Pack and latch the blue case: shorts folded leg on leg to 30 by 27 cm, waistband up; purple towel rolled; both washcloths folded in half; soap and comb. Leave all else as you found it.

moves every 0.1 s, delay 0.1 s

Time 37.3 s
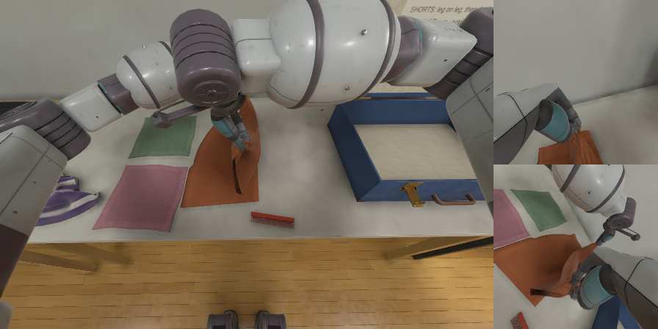C554 R497587330538592489478520595000t524554651i533572654m506569653e596536329 L498612425540591500506497400000t516441649i527435653m505428655e393570320 E500554

hold
hold
hold
hold
hold
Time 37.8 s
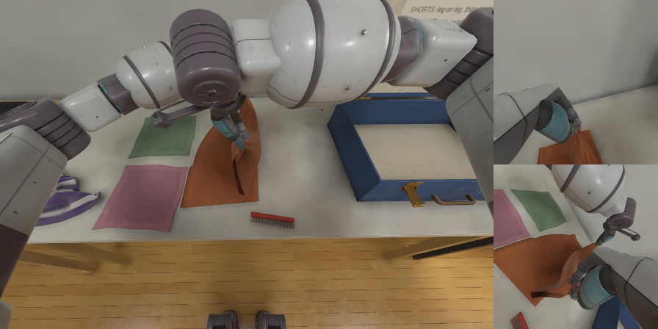C554 R497587330538592489478520595000t524554651i533572654m506569653e596536329 L498612425540591500506497400000t516441649i527435653m505428655e393570320 E500554

hold
hold
hold
hold
hold
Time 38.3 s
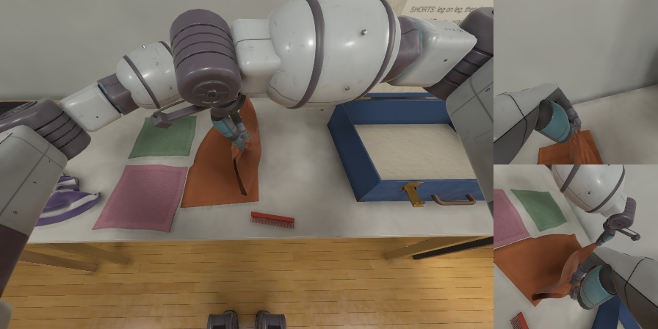C554 R497587330538592489478520595000t524554651i533572654m506569653e596536329 L498612425540591500506497400000t516441649i527435653m505428655e393570320 E500554

hold
hold
hold
hold
hold
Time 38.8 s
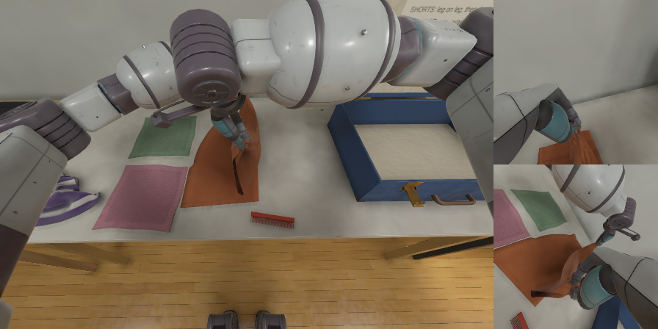C554 R497587330538592489478520595000t524554651i533572654m506569653e596536329 L498612425540591500506497400000t516441649i527435653m505428655e393570320 E500554

hold
hold
hold
hold
hold
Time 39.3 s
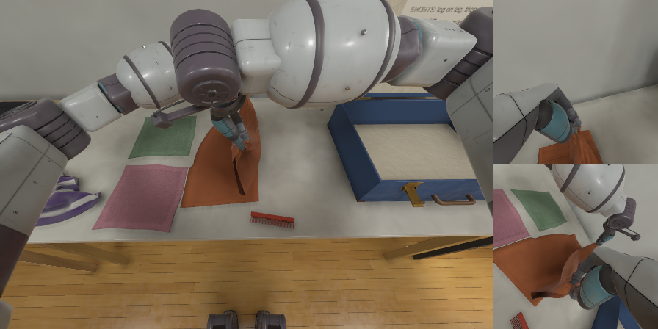C554 R497587330538592489478520595000t524554651i533572654m506569653e596536329 L498612425540591500506497400000t516441649i527435653m505428655e393570320 E500554

hold
hold
hold
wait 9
R505503500e507490497 L499501500
R511508500500501501500e514482494 L499502500
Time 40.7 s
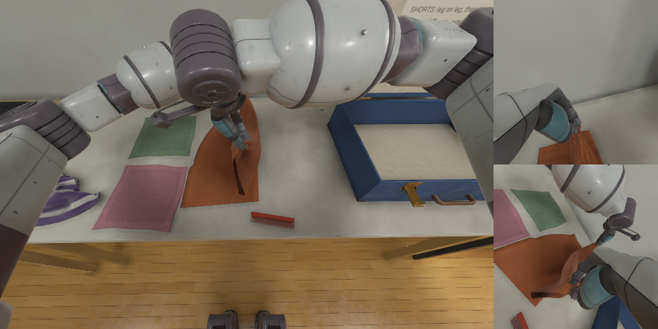C554 R497587330538592489478520595000t524554651i533572654m506569653e596536329 L498612425540591500506497400000t516441649i527435653m505428655e393570320 E500554

R515513501500501502500e519480491 L498502500
R514518500500501502500e518486492 L497504499
R504519501e505494497 L494503500500500499500
R493523499500499499500e490505504 L491507500500500497500
R480524498500498497500e473504511 L487508500500500496500
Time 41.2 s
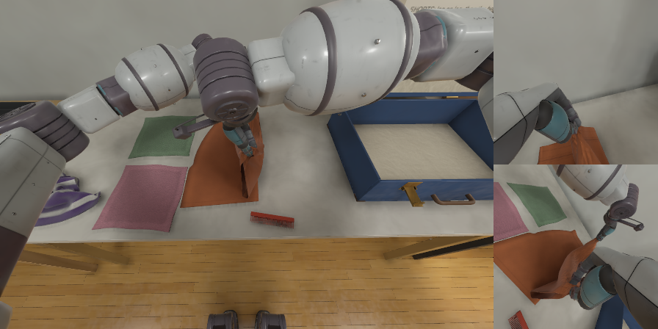C554 R501595331536593489479520596000t524554651i533572654m506569653e602530327 L496613425541591500506497400000t516441649i527435653m505428655e391570320 E500554

R473524497500498496500e462492514 L484510500500500495500
R471523498501497497500e458491513 L485509499500500495500
R473521497501497497500e462500512 L485510499500500496500m502515493
R475520497501497497500e463509510 L486510499500500497500
R475520497501497497500e464511509 L487511499500500497500
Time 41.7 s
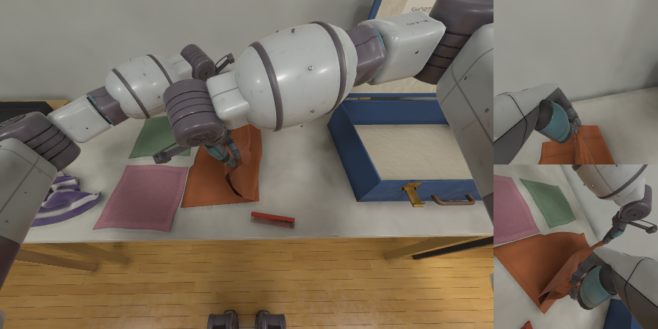C554 R490607330542590491476521595000t524554651i533572654m506569653e585529333 L490618424548588500506497400000t516441649i527435653m505428655e387574315 E500554

R473518498502497497500e464509508 L485509500500500496500
R472520497502497497500e463511507 L484514498500500496500
R472519497501497497500e462511505 L484514499500500496500
R473519497501497497500 L485512499500500496500
R474519497501497497500 L485514499500500497500
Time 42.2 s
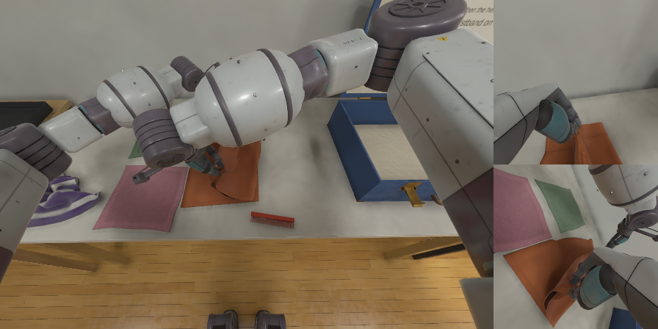C554 R476617329548587495473521594000t524554651i533572654m506569653e567534337 L483624424553585500506496400000t516441649i527435653m505428655e381577310 E500554

R474520497502496497500 L486515499500500497500
R474520497502496497500 L487515499500500497500
R475521498502497497500e467510500 L487517499500500496500
R476523498501497498500e467511498 L487517499500500496500
R476523497501497498500e474523497 L488517499500499496500
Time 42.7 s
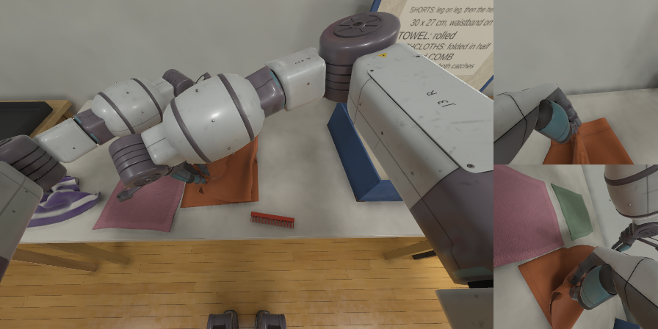C554 R464627328554584500469520593000t524554651i533572654m506570653e548540337 L476631423558581500505496400000t516441649i527435653m505428655e377581305 E500554

R477523497501497498500e480541495 L489518499500499497500
R478524497502497498500e483552493 L489519499500500497500
R480523497502497498500e485549491 L490520499500500497500
R482520498502497498500e486540490 L491516499500500497500
R486515498501498498500e489529491 L493513499500500497500
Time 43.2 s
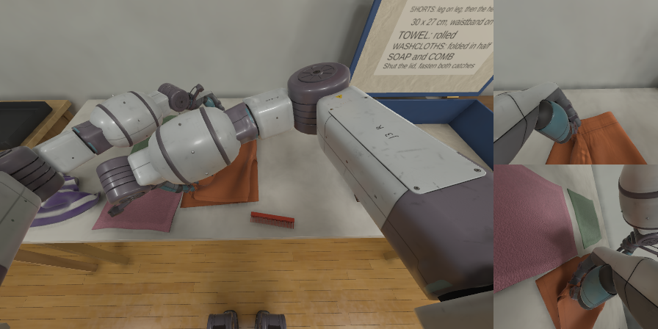C555 R452638327557582504465520592000t524554651i533572654m506570653e537559334 L471641423563578500505496400000t516441649i527435653m505428655e375586301 E500554

R490512498501498499500e492522494 L495511499
R495506499e496512497 L498506500
hold
hold
hold
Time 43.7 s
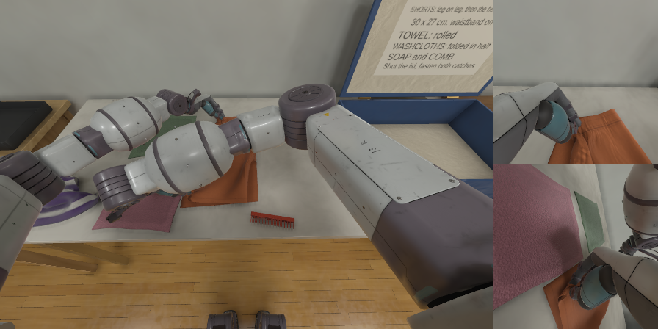C554 R449642327558581506464519591000t524554651i533572654m506570653e534568332 L469644423564577500505496400000t516441649i527435653m505428655e375587300 E500554

hold
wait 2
R501500500 L502500499
R502500500 L503500499
hold
hold
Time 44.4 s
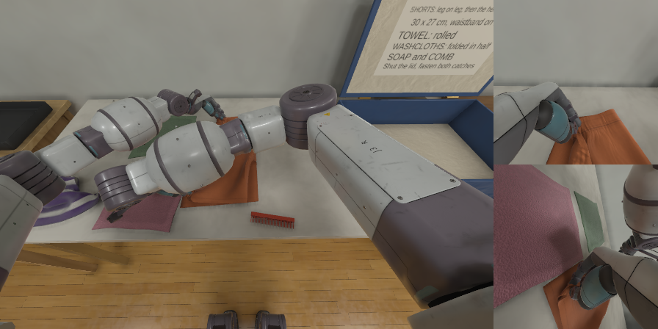C554 R449643327558581506464519591000t524554651i533572654m506570653e534568332 L470644423564577500505495400000t516441649i527435653m505428655e375587300 E500554

hold
Rt502527487e501505498 L499500500t509476488m502514493
R499500500t500516493i497485494m500495498e502510497 Lt508487494i502513494m501511495
R499500500t498499500i497496499m500501501e502513496 L498499500t506506502i502500499m501503498
Rt497490502i498501500m500503501e502514496 Lt505513504i501496501m500502499
Rt498485502i498505500m500507501e502513496 L498500501t505517504i501490502m501498499
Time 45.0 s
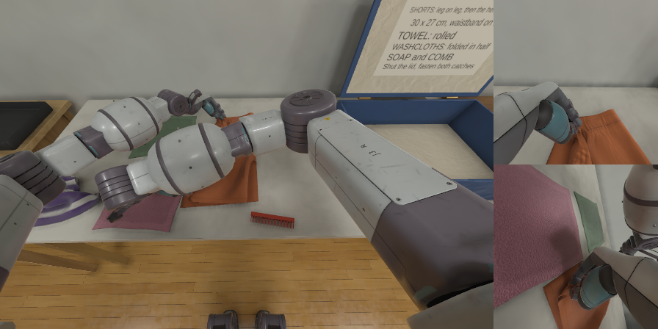C554 R449643327558581506464519591000t523553651i531572654m506570653e535572331 L470644423564577500505495400000t517443649i529435653m505428656e375588300 E500554

R499500500t498489502i499502500m500504501e501513496 L499500500t505514504i501494502m500500499
R499500500t499491502i500504501m500505501e501513496 L498500500t501508501i501494501m500496500
R499500500t500497500m500502500e501513496 Lt500501500i500499500m500499500
Rt500496500i500505500m500505500e501513495 L498500500t499503499i500496499m500495500
R499500500t500501500i500501500m500501500e501512495 Lt499500500i500499500m500499500
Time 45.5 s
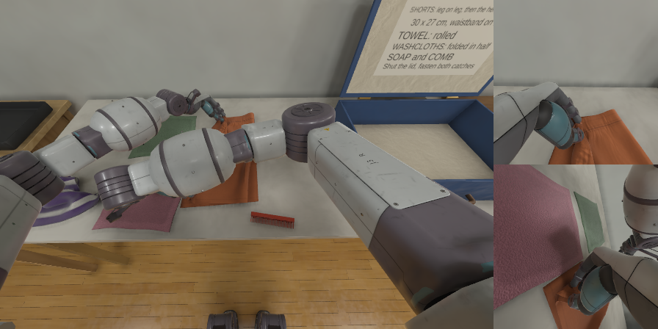C554 R449643327558581506464519591018t521538654i530576655m506577655e536578329 L469644423564577500505495400013t522459654i530426655m506426654e375587300 E500554

R499500500t500498500i500503500m500503500e500512495 L498500500t499503500i500496500m500496500
Rm500501500e500512495 Lt500502500m500498500
R499500500t500495500i500505500m500505500 L498501500t500505500i500494500m500495500
Rt500499500i500501500m500501500 Lt500501500i500499500m500499500
R499500500t500497500i500503500m500503500 L498500500t500504500i500497500m500497500
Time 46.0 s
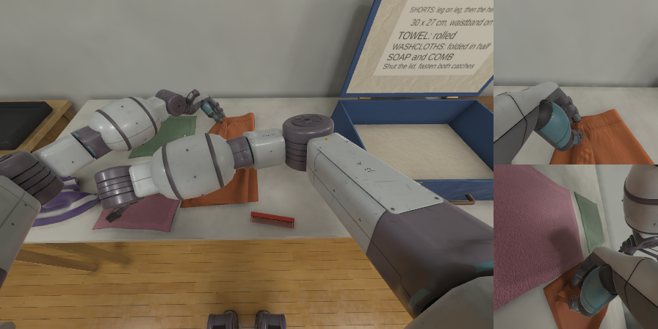C554 R448643327558581506464519591025t521535653i530581655m506581655e537584327 L468644423564577500505495400021t521462653i530421654m506421654e374587300 E500554

R499500500t500495500i500505500m500505500 Lt500506500i500495500m500494500
R499500500t500492500i500508500m500508500 Lt500509500i500491500m500491500
L500500500t500508500i500492500m500492500
hold
hold
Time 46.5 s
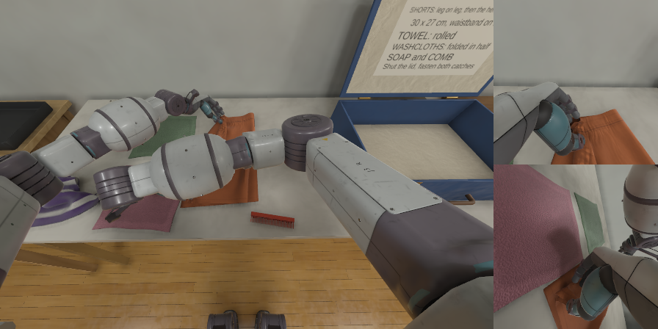C554 R448643327558581506464519591041t521528653i530589655m506589655e537584327 L467644423564577500505495400039t521471653i530413654m506412654e374587300 E500554

Li500499500
hold
R499498500t501498500i500501500m500501500 L498498500t500502500i500498500m500499500
R497494500 L495495500
R494487500i500502500m500502500 L490489500t500503500i500497500m500497500
R491481500t500497500i500503500m500503500e490487504 L486484500m500497500
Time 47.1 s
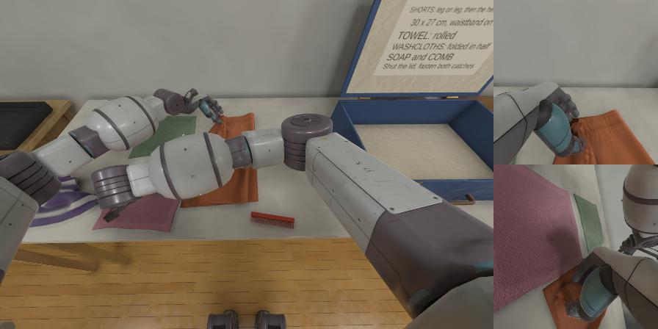C554 R447641327558581506464519591045t522525653i530590655m506591655e536584327 L466643423564577500505495400045t521475653i530409654m506409654e374587299 E500554

R490477500t500498500m500502500e488478507 L483481500t501503500i500498500m500497500
R491476500t500495500i500504500m500504500e488473508 L483481500t501504500i500497500m500496500
R494476500t500498500i500502500m500501500e493476507 L486482500500501501500t500503500m500498500
R499477501499500502500t500497500i500503500m500503500e502483505 L490484500501503502500t500503500i500497500m500498500
R502479502499500505500e511491505 L494485500502504504500
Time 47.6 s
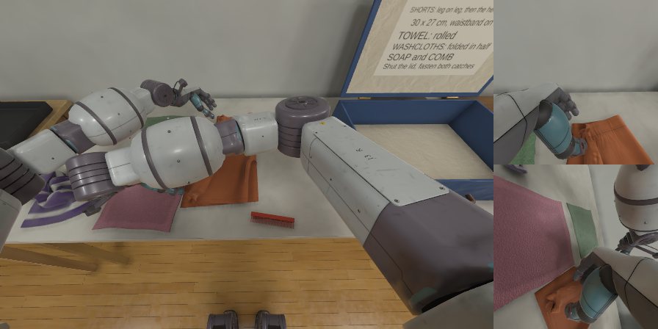C554 R443630327558581506463519591053t521521653i530595655m505595655e531574330 L459634423563577500505496400054t521479653i530405655m506405654e369582297 E500554

R504480502499499506500e515494505 L497487500502504505500t500501500
R505481502499499506500t500499500e516495504 L498488500502504505500m500499500
R507480504499499506500e517489505 L497487500502505505500
R508481504499500506500e518479508 L496486499502505505500
R509482504499500506500e519471509 L497489498501504505500
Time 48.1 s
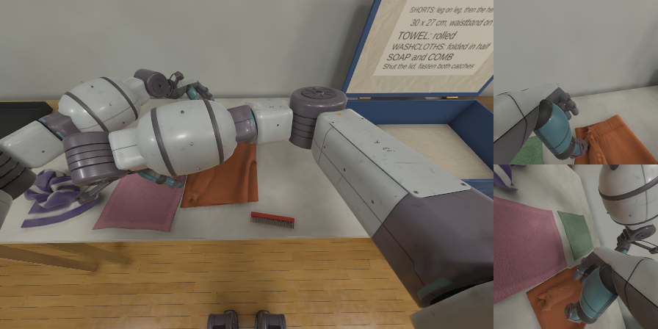C554 R445620328549587506460516590056t521520653i530596655m505596655e538569332 L456627423557582498497500400057t521480653i530404654m506403655e367578298 E500554

R510481506499500505500t500499500i500501500m500501500e520466509 L497488499502504504500t500501500
R512481506499499505500e523465508 L497487499502504504500
R514482506498499506500e526466507 L497490498502505505500
R516482507499499506500e528465505 L498489498502505505500
R518482509499500506500e530469503 L498489498502504505500i500499500m500499500
